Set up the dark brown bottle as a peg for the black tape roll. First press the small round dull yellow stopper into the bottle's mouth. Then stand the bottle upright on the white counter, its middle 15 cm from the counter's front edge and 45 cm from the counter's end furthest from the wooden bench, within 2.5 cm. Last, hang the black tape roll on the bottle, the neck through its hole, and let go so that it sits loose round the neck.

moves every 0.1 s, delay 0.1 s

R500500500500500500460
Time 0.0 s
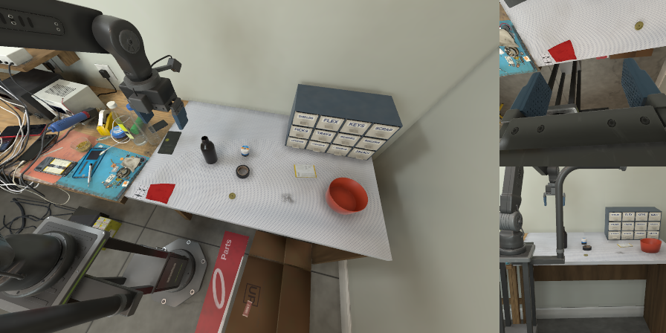C557 R449581335500600500597500477094

R503503498500500500460
R507507495500500500460
R514516491
R520527488500500500464
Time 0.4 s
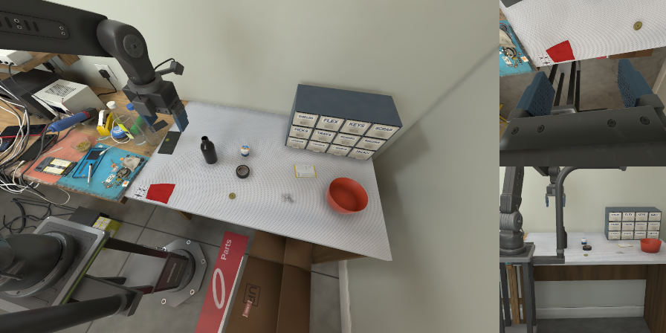C557 R451583334500600501597500477080

R525535484
R527539482
R528540481
R529541482
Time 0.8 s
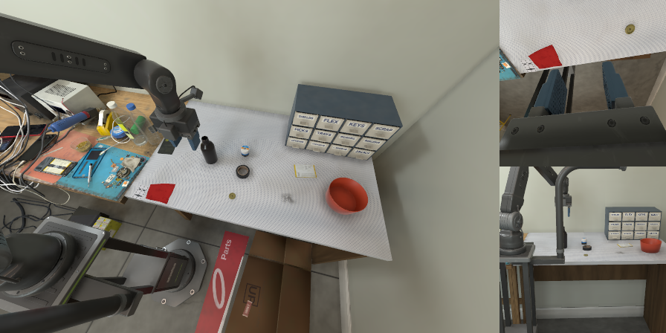C557 R461598327500600500597501477048

R529540483
R527539484
R526539485
R526540485
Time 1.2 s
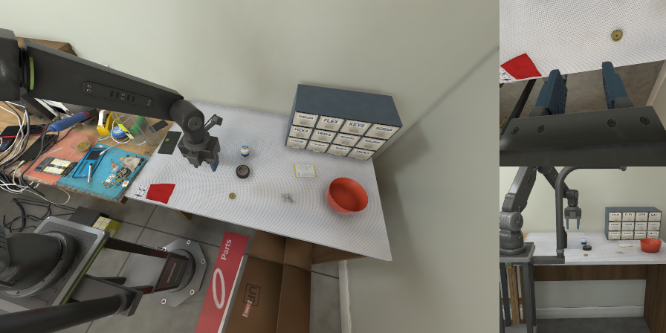C557 R473615320499600500597501477048

R526541486
R525541487
R522539488
R519535490
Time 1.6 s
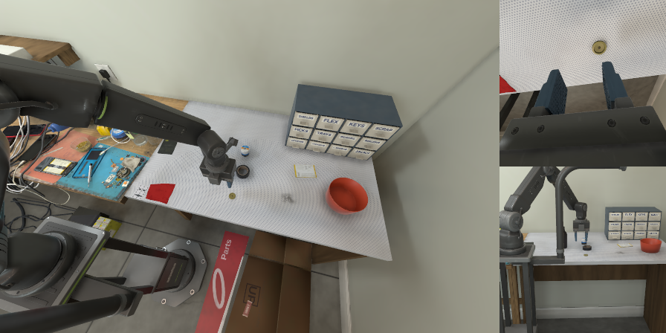C557 R484633314499600500597501477048

R514528493
R509521495
R504512497
R502505499
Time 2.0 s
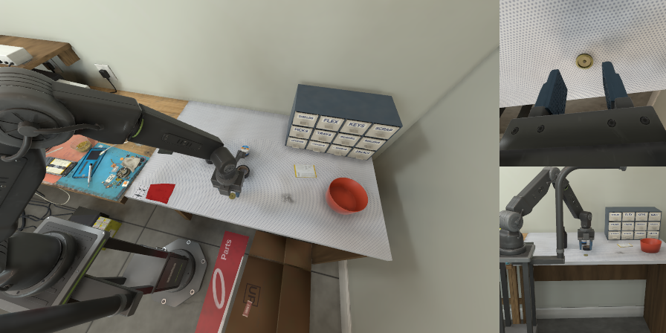C557 R489644311500600500597500477048

hold
hold
R499501500
R500509499
R501517499
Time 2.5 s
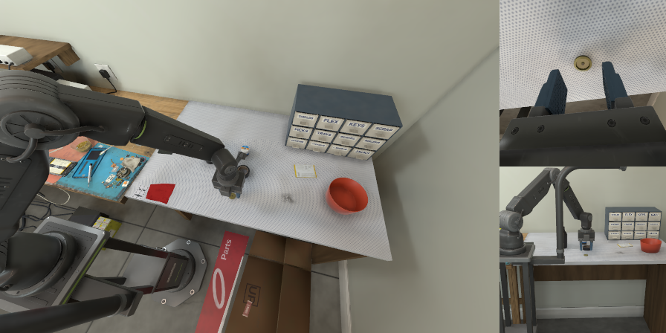C557 R489645311500600500597500477048

R501519499
R500516500500500500464
R500511500
R500506501
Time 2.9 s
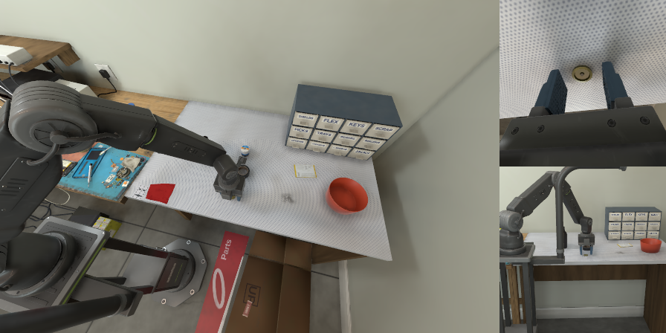C557 R489652310500600500597500477048

hold
hold
hold
hold
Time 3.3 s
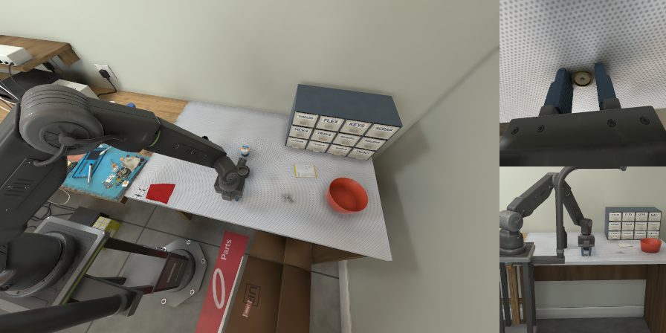C557 R489653311500600500597500477027

hold
hold
R499489499
R498477499
R498468500
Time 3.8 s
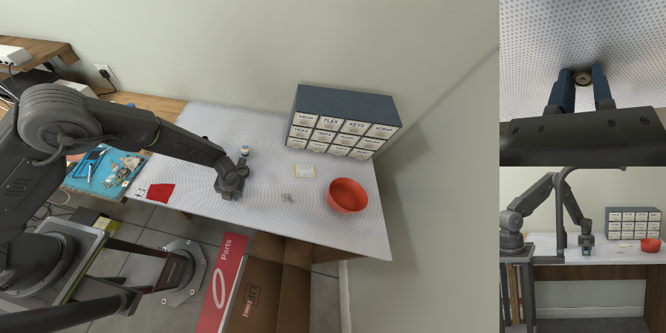C557 R489652311500600500597500477025

R499467500
R500478500
R500492500
hold
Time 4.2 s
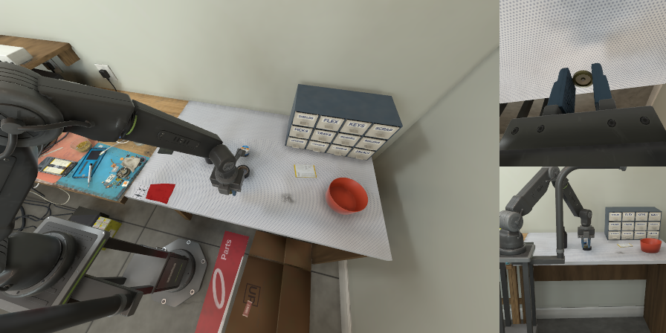C557 R489640311500600500597500477025

hold
R497490505
R493480511
R487473522
R482472531
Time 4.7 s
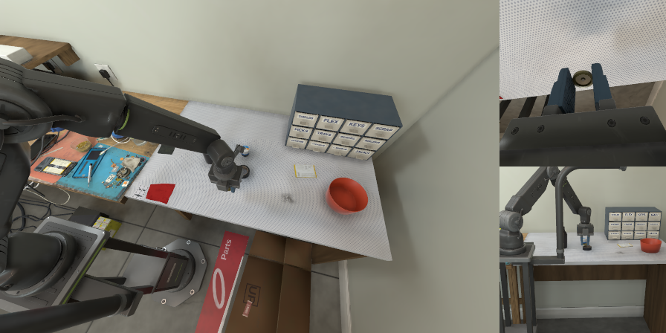C557 R487635313500600500597500477025

R479471537
R477473539
R477474539
R477475539
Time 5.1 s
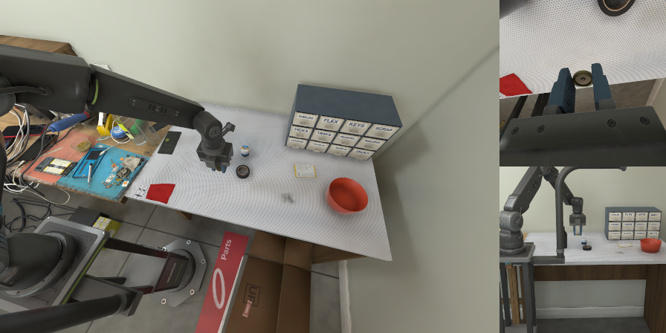C557 R479623327500600500597500477025

R477476540
R477478542
R479485540
R481494534
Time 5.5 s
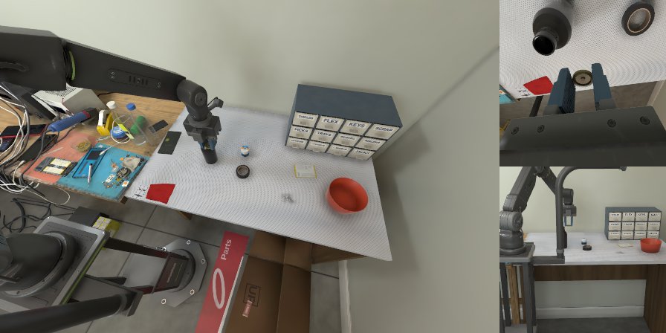C557 R469613344500600500597500477025

R487505523
R493511513
R498510505
hold
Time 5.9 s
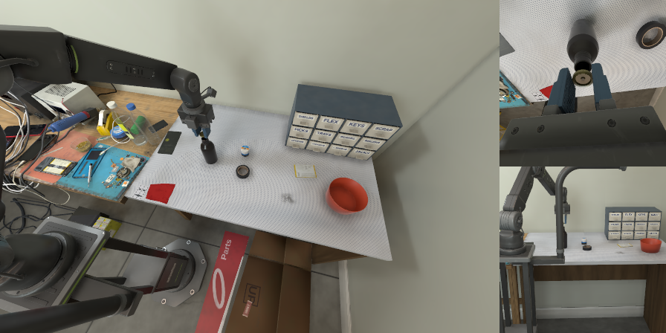C557 R463614355500600500597500477025

hold
hold
R501506498
R502512497
R502513498
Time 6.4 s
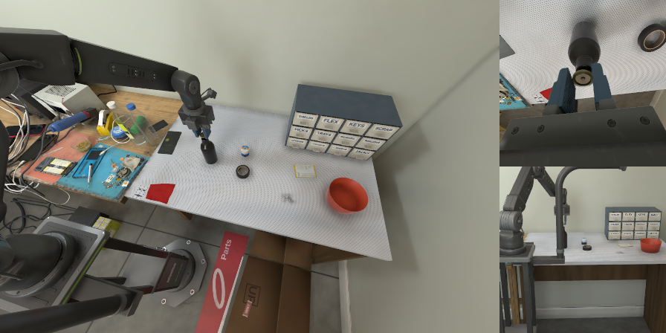C557 R463616355500600500597500477025

R501508499
R500507499
R500508498
R500510498
R500512499
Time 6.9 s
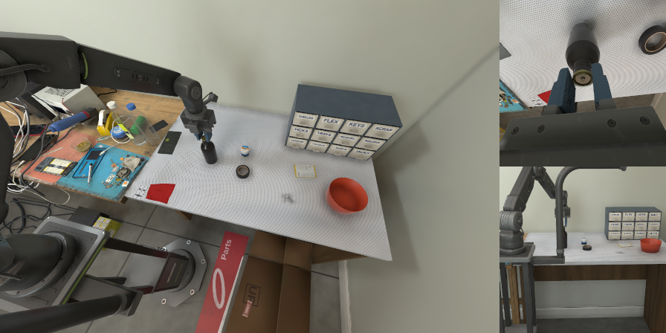C557 R464618355500600501597500477025

hold
R499511498
R499508498
R499504498
R500499498
R500495498
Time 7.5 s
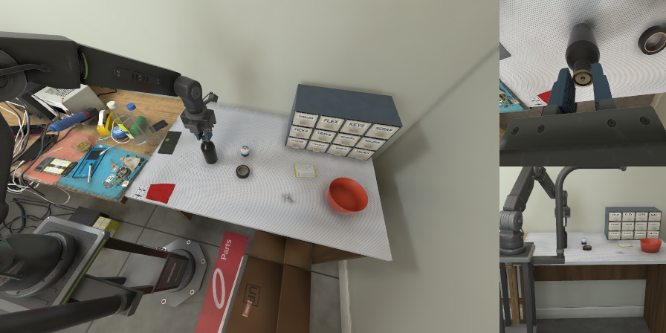C557 R464618354500600501597500477025

R500494499
hold
hold
hold
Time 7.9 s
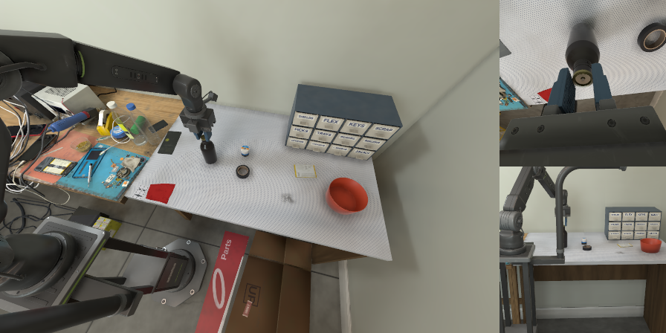C557 R464617354500600500597500477025

R500503500
R499507501500500500540
R499506501500500500540
R500502500500500500540
R500502500500500500540
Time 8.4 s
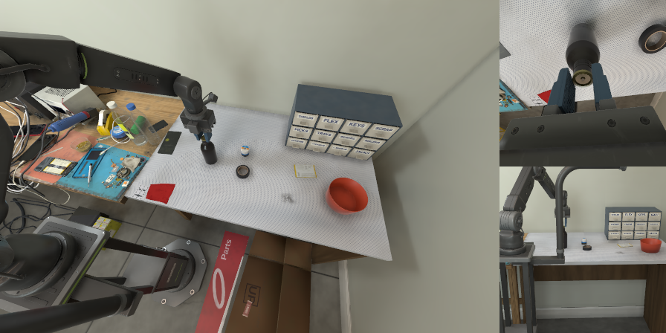C557 R464618354500600500597500477025

R500502500500500500540
R500500500500500500537
hold
hold
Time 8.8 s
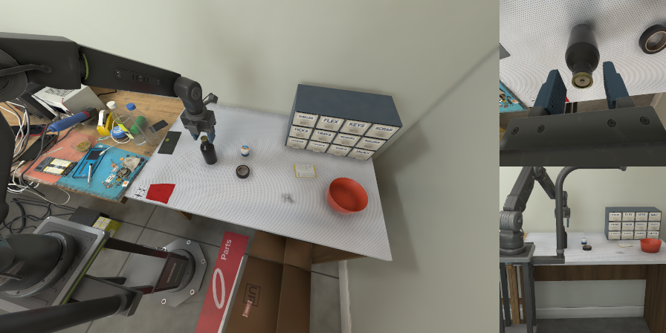C557 R464619354500600500597500477055

hold
hold
R499502500
R499514497
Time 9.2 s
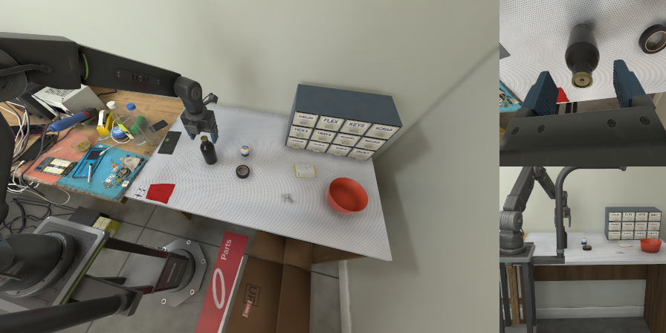C557 R464619354500600500597500477074

R498526495
R498531497
R499527500500500500466
R500518501
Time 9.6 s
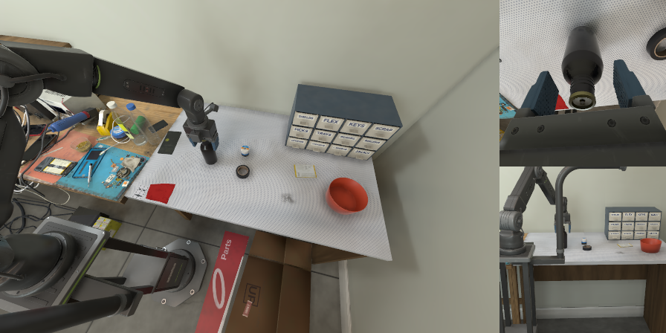C557 R463629353500600500597500477074

R501508500
hold
R500500500
hold
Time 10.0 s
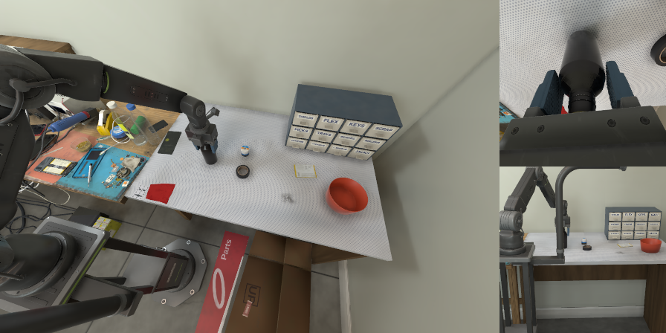C557 R463632353500600500597500477055

hold
R500500500
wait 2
R500494500
R500487500
R501483501
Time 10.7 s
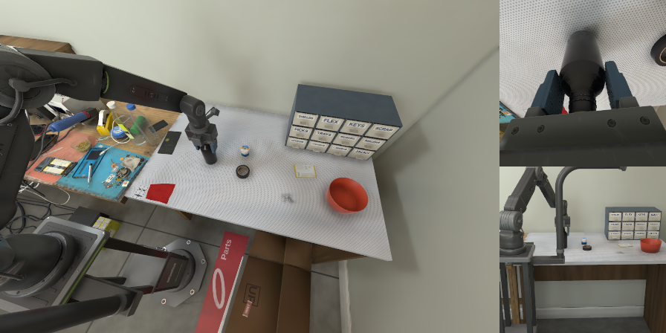C557 R463632353500600500597500477055

R501484501
R501489501
hold
hold
